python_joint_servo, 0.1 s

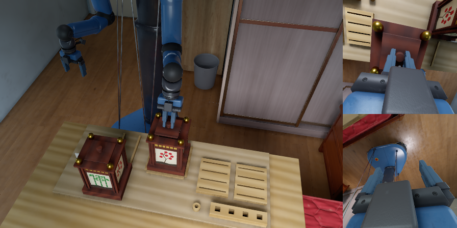R joints 2 -19 128 0 -109 -3, 310 -225 972, 0 0 -100, 0 -100 0, 94. L joints 24 5 111 5 -98 -12, 492 384 1022, 33 6 -94, 19 -98 0, 23. Torso joints 816. Base. Camera 1237 724 1940, -63 -28 -72, -40 92 0
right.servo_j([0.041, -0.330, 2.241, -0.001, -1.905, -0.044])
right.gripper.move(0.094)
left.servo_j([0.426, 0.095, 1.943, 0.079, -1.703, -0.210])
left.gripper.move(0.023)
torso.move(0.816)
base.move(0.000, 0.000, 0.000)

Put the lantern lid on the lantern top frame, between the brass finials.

right.servo_j([0.042, -0.331, 2.241, -0.001, -1.905, -0.045])
left.servo_j([0.430, 0.090, 1.942, 0.080, -1.696, -0.214])
left.gripper.move(0.000)
